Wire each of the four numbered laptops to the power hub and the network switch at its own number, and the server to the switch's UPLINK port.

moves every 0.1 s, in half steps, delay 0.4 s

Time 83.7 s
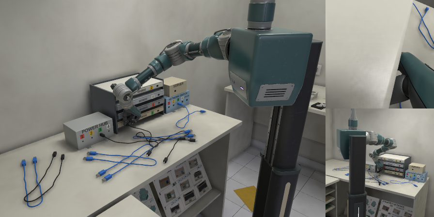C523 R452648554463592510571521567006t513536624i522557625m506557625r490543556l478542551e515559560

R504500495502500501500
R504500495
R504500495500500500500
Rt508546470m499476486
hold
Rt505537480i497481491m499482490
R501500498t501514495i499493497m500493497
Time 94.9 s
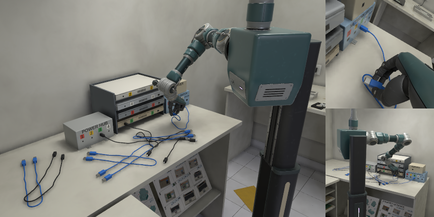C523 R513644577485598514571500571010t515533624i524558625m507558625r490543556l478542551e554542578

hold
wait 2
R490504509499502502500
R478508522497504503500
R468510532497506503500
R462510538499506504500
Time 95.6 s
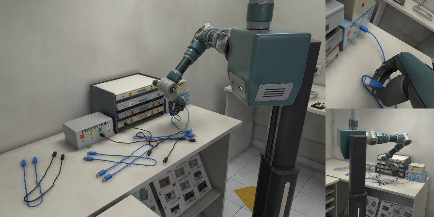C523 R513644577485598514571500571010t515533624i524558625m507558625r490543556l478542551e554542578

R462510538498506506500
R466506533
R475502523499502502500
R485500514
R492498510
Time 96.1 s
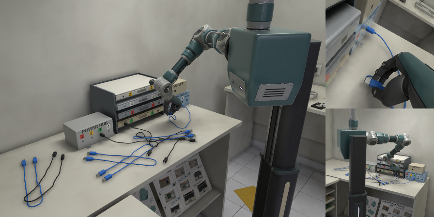C523 R507647584484598513574503568010t515533624i524558625m507558625r490543556l478542551e552544577

R496498505t504521493m499490496
R497498503
R497498503
R497498503
R497500503t502519493i498489496m499491496
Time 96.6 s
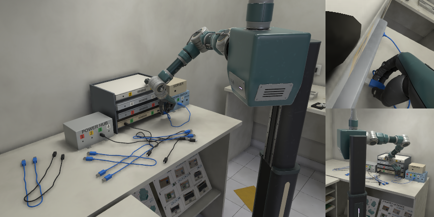C523 R500648590483598513575505566010t515533624i524558625m507558625r490543556l478542551e550547577

R497500503t502518494i498490496m499492496
R497498503t502517494
Rt502516495i498491497m500493497
hold
Rt502517494
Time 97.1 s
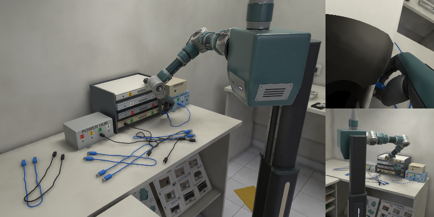C523 R499648592483598513575505566010t515533624i524558626m506558625r490543556l478542551e549547577

hold
Rt503521492i497489495m499490495l500500501
R497498501499500502500t505535483i496481492m499483491r500499501l501500501
R494498504t507546472i494475487m498477486
R489496507t507546471
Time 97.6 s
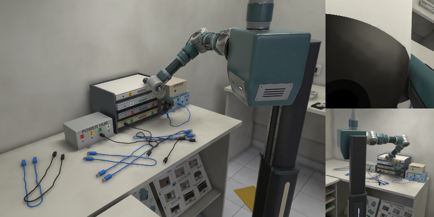C523 R498648592482598513575505566010t515533624i524558626m506558625r490543556l478542551e549547577

R487496508501500503500t508547470i493475487m494475485r500501499
R484498509501500503500
R484498511t511546471
R483498513
R481498513
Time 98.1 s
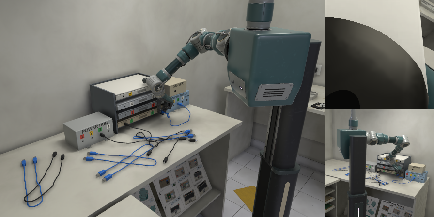C523 R497648593482598512575505566008t514534624i526557625m508558625r490542557l478541551e549548576

R477498513
R475498513
R470498513503500505500t511545472i496474487l500500499
R470498509
R468496508500498506500
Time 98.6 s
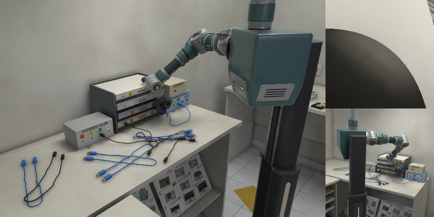C523 R496647595482598513575505566008t512535623i523557625m507559626r490543556l479541551e548549576

R466496508
R466496508500498506500
hold
hold
hold
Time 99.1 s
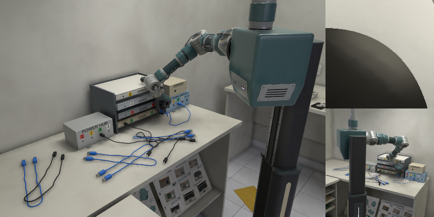C523 R494647597482598513576505565008t509535623i522557625m507559626r490543556l478541551e546550576

hold
hold
hold
R466496499
R466496495
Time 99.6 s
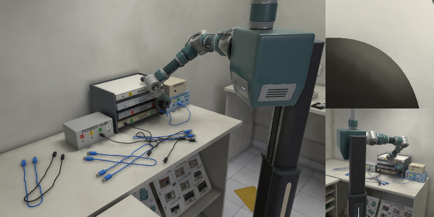C523 R494647597481597514576505565007t508536623i523557625m507559626r490543556l478541550e546550576

R466498499
R471500505
R477498511498498499500
R480494516
R476492515
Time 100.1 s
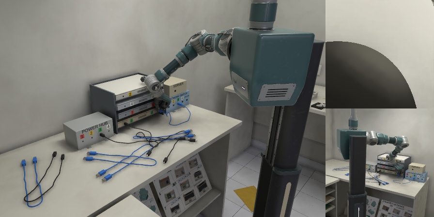C523 R493647597480597514575506565008t509536623i523557626m507559626r490543556l478541550e546550576

R471490511
R466492506
R463494502497498503500
R464496501
R465496503497498501500
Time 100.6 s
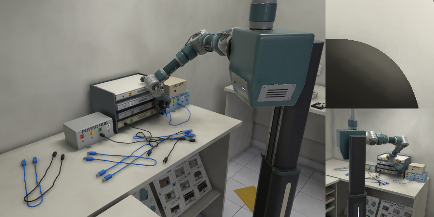C523 R493647597480597514575506566008t509535623i522557625m507559626r490543556l478541550e546550576

hold
hold
hold
hold
hold
R490498499497498497500
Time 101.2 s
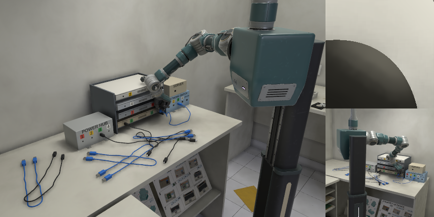C523 R493647597480597514575506566008t509536623i522557625m507559626r490543556l478541550e546550576

R509500492497500495500
R511500493
R507500492497498495500
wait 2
R503496497500500500500 B500500500
hold
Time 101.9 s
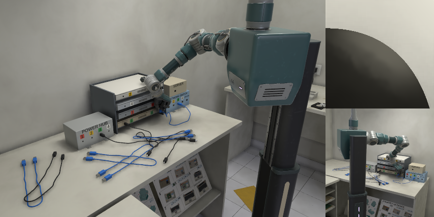C523 R494648597481597514575505566008t511535623i523557625m507559626r490543556l478541550e547549576

hold
hold
Rt508541477i496477489m498478487
R504498495t503519494i498490497m499490496
R506500494497500497500t500499500i501500500m501500500
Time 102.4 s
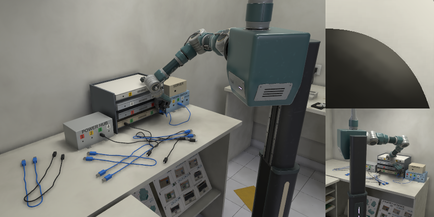C523 R494648597481597514575505566008t511535623i523557625m507559626r490543556l478541550e547549576

R508500494i501501500m501501500
Rt500499499i500502499m500502499
Rt499499499i499502499m500502499
Rt500497500i500504500m500504500
Rt501494500i500507500m500507500r500500503l500499503
Rt503495501m499505500r500498506l501497504
Rt503497501r500496506l501498506
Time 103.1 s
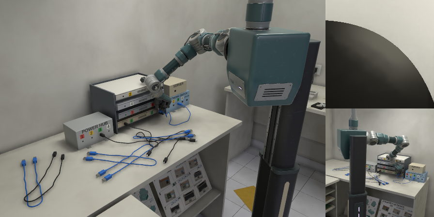C523 R494648596482598513575505566013t512532624i524559626m507561626r490543556l478541550e547548576

Rt502500501r500498505l500499503
Rr500501503l500500502
Rr500501503l500500502
Rr500500502
R504498495500502500500r500499502
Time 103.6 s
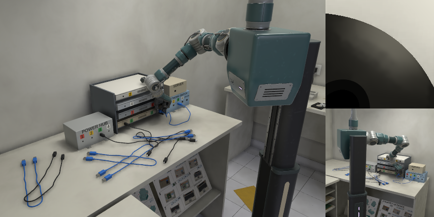C523 R494648597483598513575505566026t514526624i523566625m507567625r490541561l479539554e547549576

R514492484500504500500l501500502
R527484471500508500500
R536480457500522500500
R537480447500536500500
R532480448500546500500
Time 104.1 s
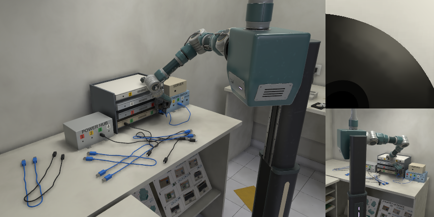C523 R495648596483598513575505566025t515527625i523567625m506567625r490541565l478539558e547549576

R530482449498554499500
R527486450499556497500
R524488453499556497500
R523490455498556499500
R523490457498556499500
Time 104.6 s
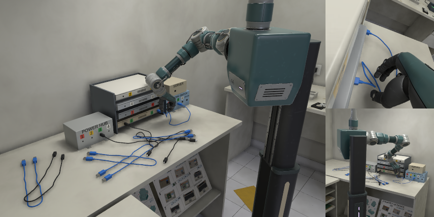C523 R503643586486598517589505545025t515527625i523567625m506567625r490540566l479539559e549546577

R520490458500556500500
R518492458500556500500
R518494458500556500500
R518494458500556500500
R519494456497554501500
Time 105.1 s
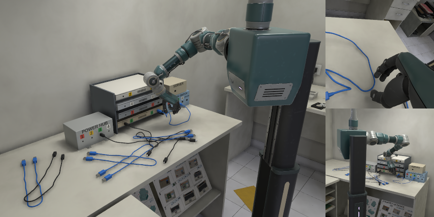C523 R509640574497598520600504494025t515527625i523567625m506567625r490540566l479539559e548546577

R520494454497554501500
R520496452500556500500
R519500449500554500500
R520504448499550502500
R522508448499548502500
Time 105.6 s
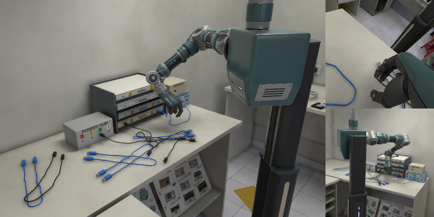C523 R514639562507598519583505445025t515527625i523567625m506567625r490540566l479539559e551544577

R517512457500538500500
R513518468500524500500
R508516484500512500500
R502506494
R501500498499502502500
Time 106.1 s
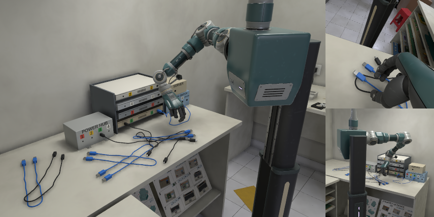C523 R520639549515598514547505412025t515527625i523567625m506567625r490540566l479539559e555539578

hold
hold
R508506501
R517514506501498498500
R526528511501500492500
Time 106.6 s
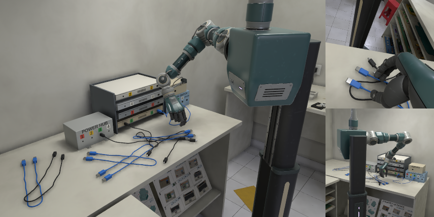C523 R521642544516598512536505407025t515527625i523567625m506567625r490540566l479539559e556539578

R530538512501500485500
R528544511501500484500
R522546510501500484500
R515538505502500488500
R508524501
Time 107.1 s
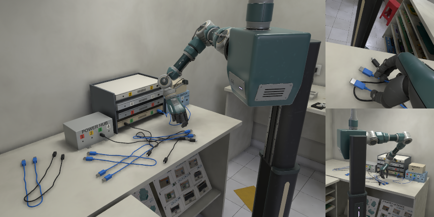C523 R524646546519598512536504407025t515527625i523567625m506567625r490540566l479539559e555540578

R504512499501498498500
hold
R503498497500500500500
hold
hold
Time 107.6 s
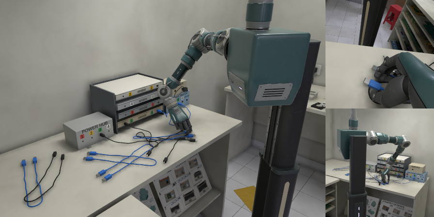C523 R529656549530594513536501407025t515527625i523567625m506567625r490540566l479539559e550548577

R501500498t500504500i500498500m500497500
Rt500506500i500496500m500495500
Ri500496500m500495500
Rt500504500i500495500m500495500
Ri500499500m500499500
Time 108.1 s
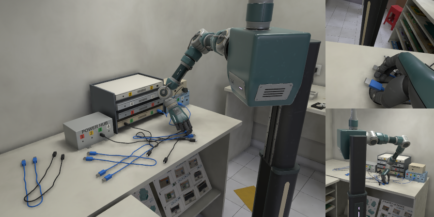C523 R530656549531594512537500407025t515527625i523567625m506567625r490540566l479539559e550549577

Rt501509497i500497499m500496498r500500499l500500499
Rt502517495i499493498m499492497r500500497l500500497
Rt502519493i499491497m499491496
Rt502518493m499490496r500500497
Rm500491496r500500497l501501498
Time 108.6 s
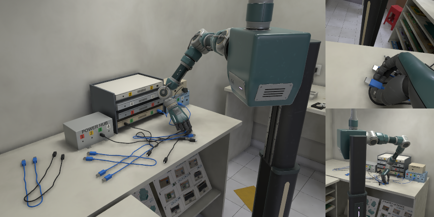C523 R530656548531594512537500407014t515533625i523561625m506562626r490540566l479539559e550549577

Rt501516495i499492498m500492497l501501498
Rt501515495r500500497l501501498
Rr500500497l500500498
Rt501514495i499493498l500500498
Rt501512496i499494498m499493497r500501497l500500498
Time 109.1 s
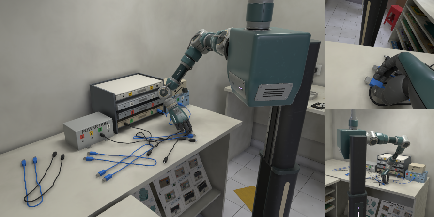C523 R530656549531594512537500407010t515536624i524561625m506561625r490540562l479539556e550549577

Rt501510497i499495498m499494498l500501498
Rt501508497m500495498
Rt501508498i499496499r499501499
R501496498t501511497i499495499m500494498r499502499l500501500
R502478501500496500500t502520493i499490497m499490496r499501500
